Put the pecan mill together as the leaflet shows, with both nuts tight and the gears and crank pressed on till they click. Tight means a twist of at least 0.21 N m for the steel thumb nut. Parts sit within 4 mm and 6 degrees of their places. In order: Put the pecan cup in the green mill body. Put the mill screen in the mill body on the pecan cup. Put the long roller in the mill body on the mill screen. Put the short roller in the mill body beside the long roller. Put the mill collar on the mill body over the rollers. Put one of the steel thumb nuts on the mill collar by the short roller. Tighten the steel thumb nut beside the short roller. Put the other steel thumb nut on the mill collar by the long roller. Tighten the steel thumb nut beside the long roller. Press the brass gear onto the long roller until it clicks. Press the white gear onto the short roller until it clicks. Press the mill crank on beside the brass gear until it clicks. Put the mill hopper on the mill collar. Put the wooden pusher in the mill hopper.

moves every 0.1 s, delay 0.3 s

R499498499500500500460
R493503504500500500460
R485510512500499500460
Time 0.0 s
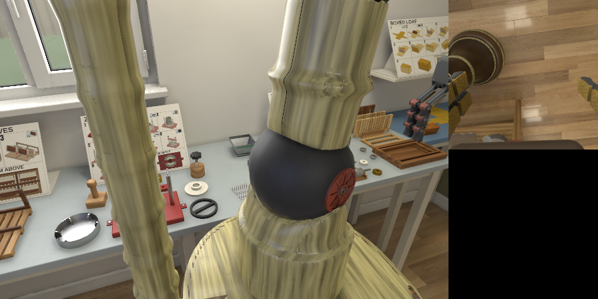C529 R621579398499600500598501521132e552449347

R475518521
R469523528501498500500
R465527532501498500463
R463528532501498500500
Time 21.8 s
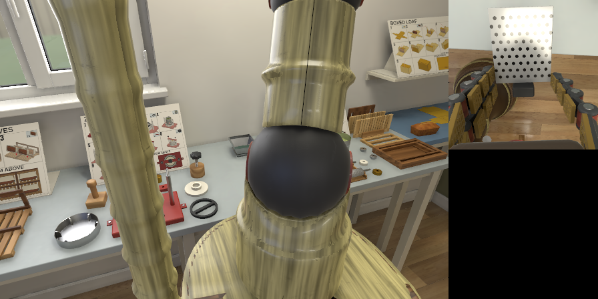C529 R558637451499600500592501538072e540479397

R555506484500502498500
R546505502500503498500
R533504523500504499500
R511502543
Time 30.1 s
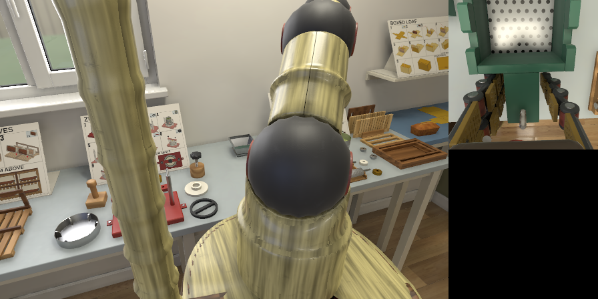C529 R579654495500600500595500531046e553514419

R503491487
R507483474
R510472463
R510467456500500500540
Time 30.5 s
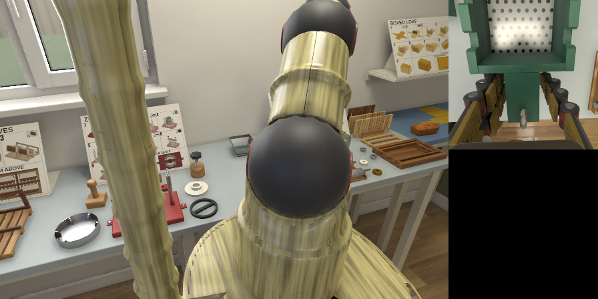C529 R579653494500600500595500531046e553514419

R513473452
R515486449
R523496452
R532499464
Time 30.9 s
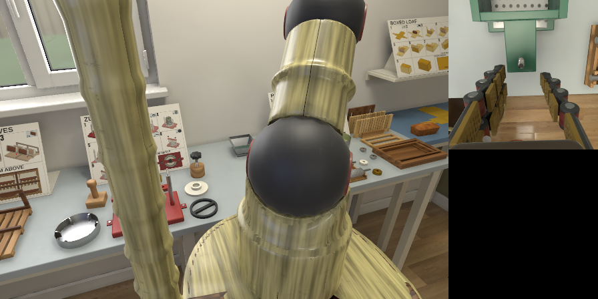C529 R583644482500600501595500531046e555500411

R540500489499501500500
R544500515
R544500532
R542501537
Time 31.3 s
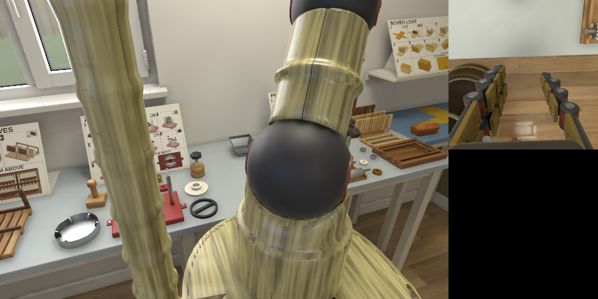C529 R593641463500600501595500531046e561492401

R541500538
R540499536
R537503532
R531509528
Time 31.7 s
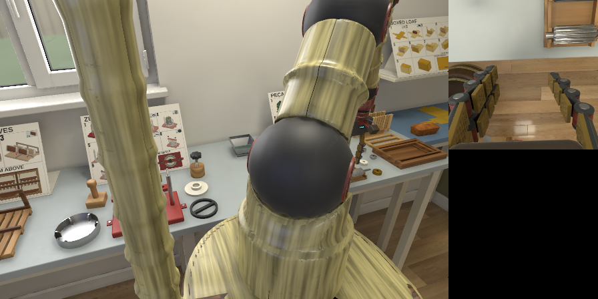C529 R611642474499600500595501530071e570503406

R518517517
R506520506
R499513499
R498503498
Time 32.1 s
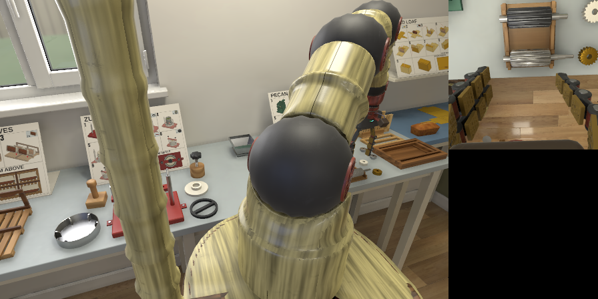C529 R626644489499600499595501530086e577521412

hold
hold
R498508498
R497516498
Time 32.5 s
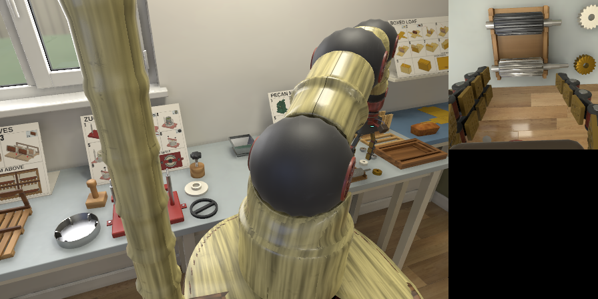C529 R628650491499600500595501530086e578528413

R496519498
R498515499500501499500
R499513498
R499512498
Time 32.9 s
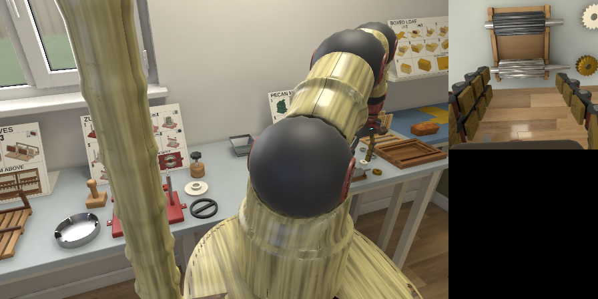C529 R628654490499600500595501530086e578530414

R499508498
hold
Re501504503
R498497498500500500477
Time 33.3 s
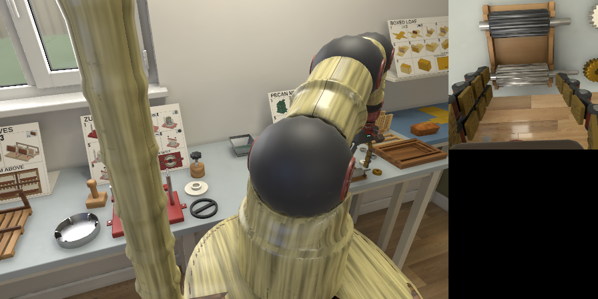C529 R627661490500600500596500529086e578535415

hold
hold
hold
hold
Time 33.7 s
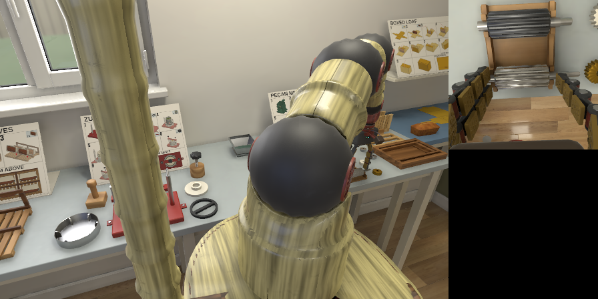C529 R627662490500600500596500529086e578535415

hold
hold
hold
hold
hold
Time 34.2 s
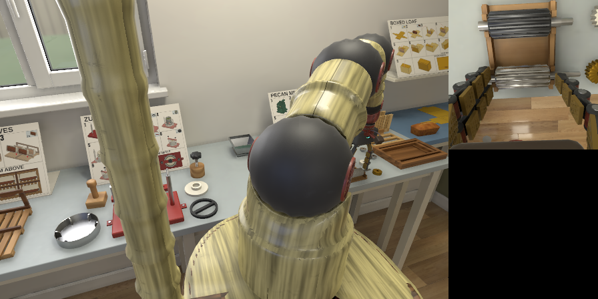C529 R627662490500600500596500529081e578535415

hold
hold
hold
hold
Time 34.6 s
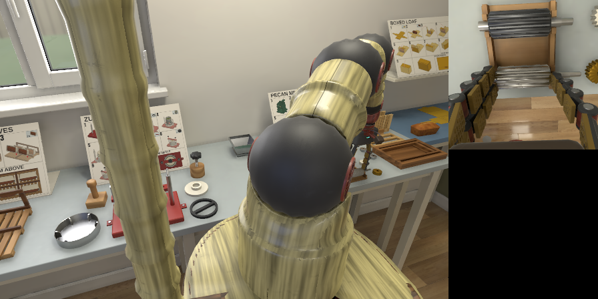C529 R627662490500600500596500529072e578535415

R499485498
R499470498
R500454499
R498446498
R495443500
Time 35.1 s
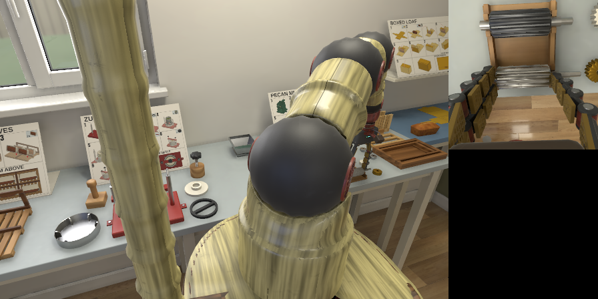C529 R627659490500600500596500529072e578534415

R490445502
R478455507
R465466512
R454480516500499500500
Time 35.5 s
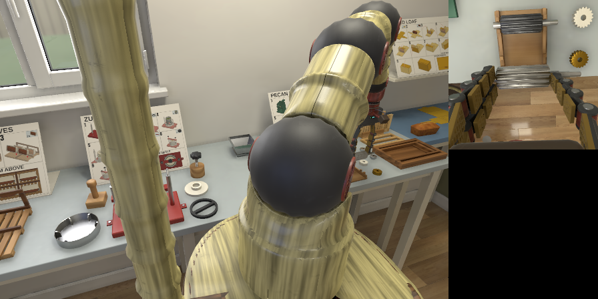C529 R626639490500600500596500529072e576519412

R450490517
R449496517
R450497517
R450497517
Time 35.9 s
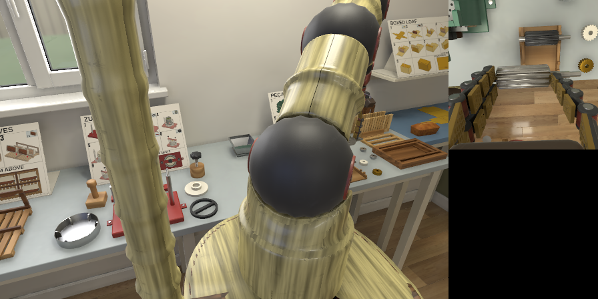C529 R611628496501600500595499530072e568508413

R450498517
R453497516
R458499514
R470504510
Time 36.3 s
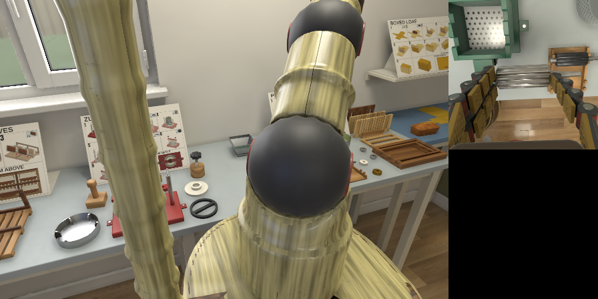C529 R591628503501600500595499530072e557506416

R481510505
R492508501
hold
hold
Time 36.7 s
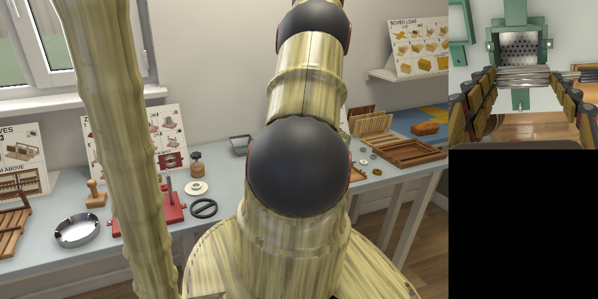C529 R575629508501600500595499530072e549506420

hold
hold
hold
R499503498
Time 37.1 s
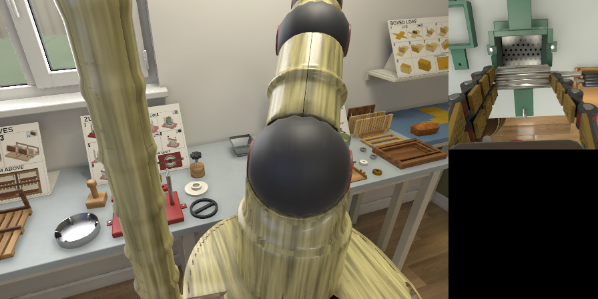C529 R575631509500600500595500530072e548508420

R499507498
R499510497
R499508499500501500500
R499508498
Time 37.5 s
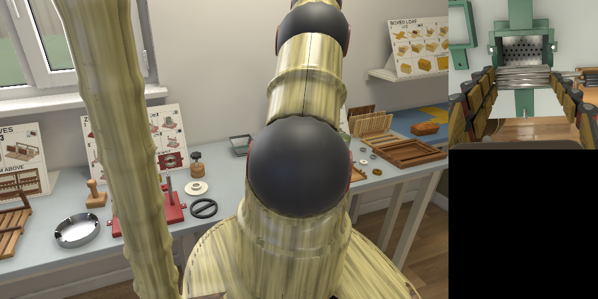C529 R574633509500600500595500530072e548508421

R499507498500500500500
R499504498
hold
hold
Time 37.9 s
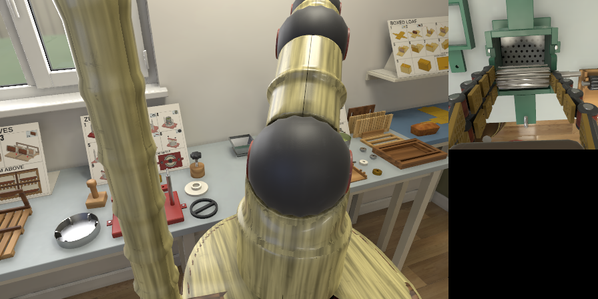C529 R574638508500600499596500529072e548512422

R499499499500500500513
hold
hold
hold
hold
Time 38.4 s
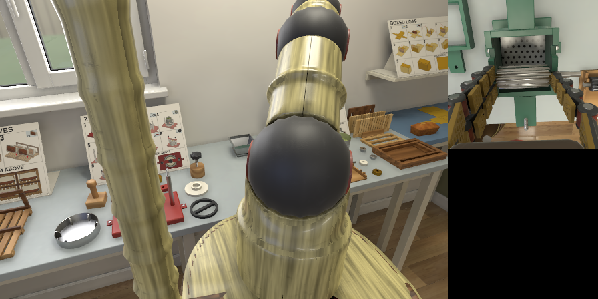C529 R574638508500600500596500529072e548513422

R499498498
hold
hold
hold
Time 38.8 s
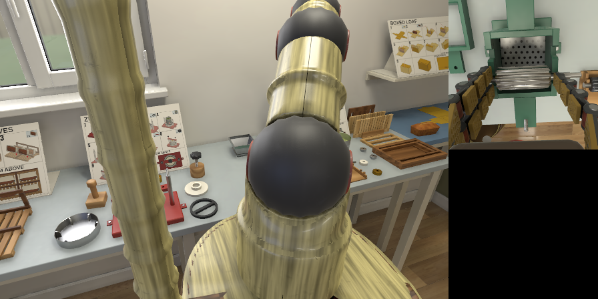C529 R574639509500600499596500529084e548513422

hold
R500483499
R500467499
R500450499
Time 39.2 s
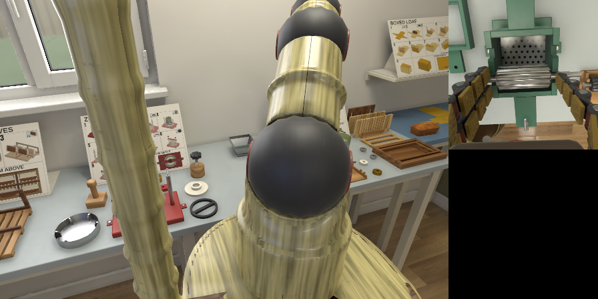C529 R574639508500600500596500529085e548513422

R501446496
R516452497
R534466497
R549488496
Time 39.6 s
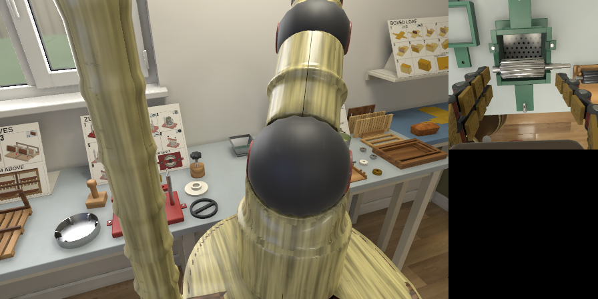C529 R575625508500600500596500530085e548506420

R555503496
R556512495
R555513496
R553517495
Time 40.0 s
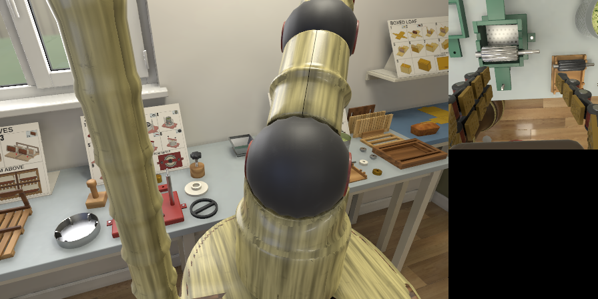C529 R589614508500600500596500530085e553502417

R549523494
R539535495
R527545497
R513550498
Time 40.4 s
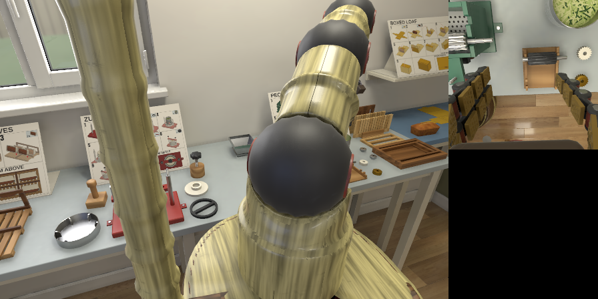C529 R612621508499600499595501530085e566516418

R503548498
R498539498
R497529498
R498514498
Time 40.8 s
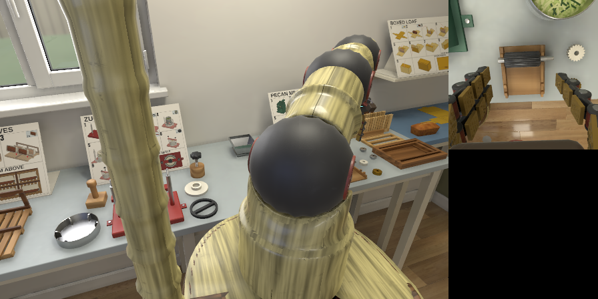C529 R623640508499600499596501529085e573536420

R498504497
hold
hold
R497506497
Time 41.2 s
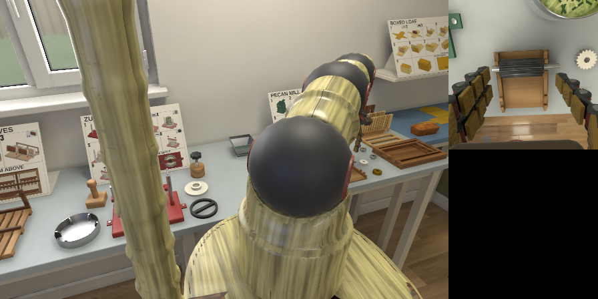C529 R623651508500600499596501529085e573547420

R496514497501500499500
R496519496
R497515497
R498514497
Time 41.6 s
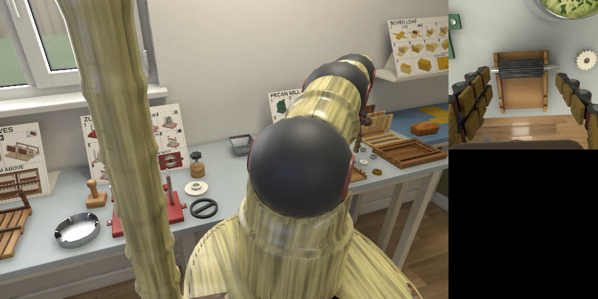C529 R622653508500600500596500529085e573547420

R498512497
R498507497
R498500497501500500500
hold
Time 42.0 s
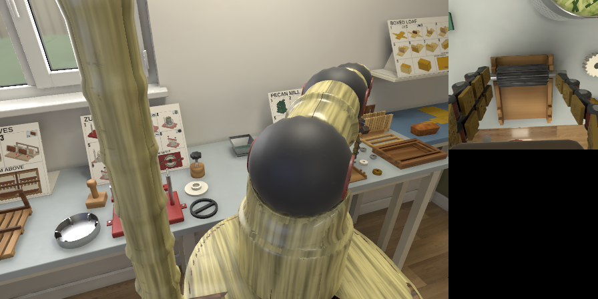C529 R622660507500600500596500529085e573553421

R498496496500500500478
R498498496500500500500
R498498497
hold
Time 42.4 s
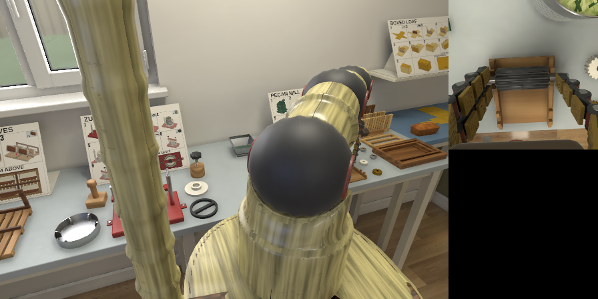C529 R622662508500600501596500529085e573554420

hold
hold
hold
hold
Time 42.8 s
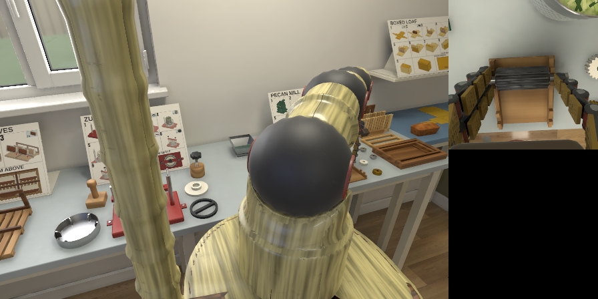C529 R622662508500600500596500529078e573555420

hold
hold
hold
hold
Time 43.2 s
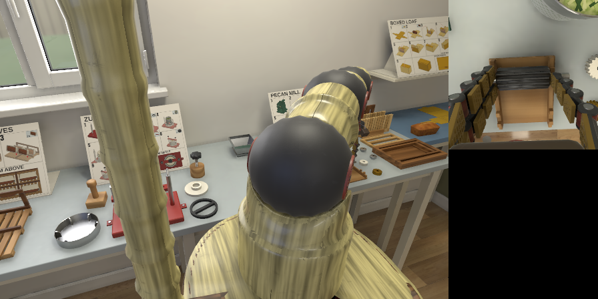C529 R622662507500600500596500529072e573555420

hold
hold
R497497495
R497496495
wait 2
R498482496
R498467496
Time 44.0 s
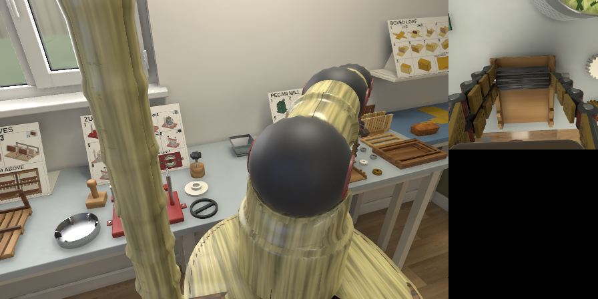C529 R622662507500600501596500530072e573553420

R499450496
R498442496
R498439497
R496440498
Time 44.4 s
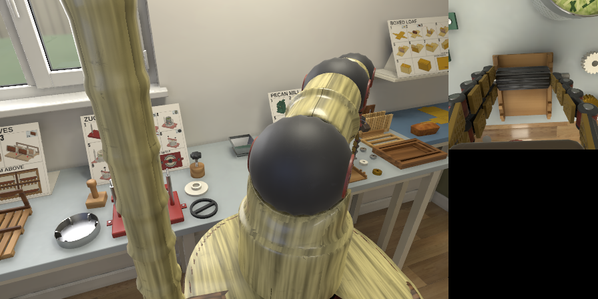C529 R622655507500600501596499529072e573547420

R489444500
R479449503
R463464506
R451481508
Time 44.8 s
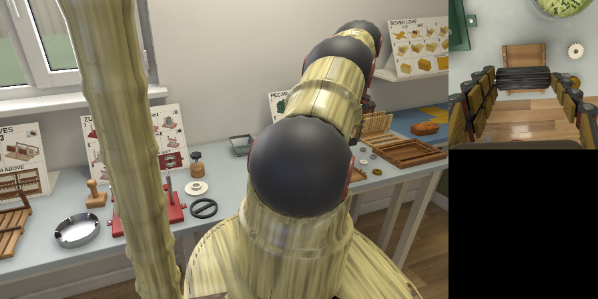C529 R621632506500600501596499529072e572528418

R445497510
R446504511
R447508510
R447509509500499501500
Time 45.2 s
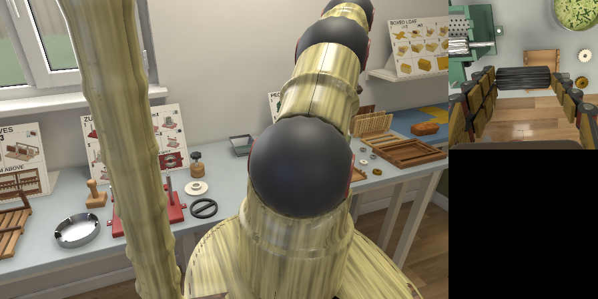C529 R605621509501600501596499529072e564515418

R449507509
R454508508
R467512504
R480514502
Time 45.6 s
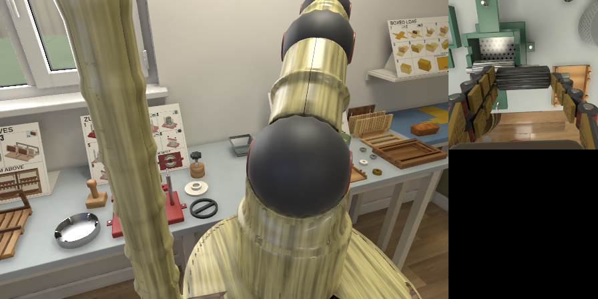C529 R583625514500600500595500530072e553512421

R492509500
hold
hold
hold
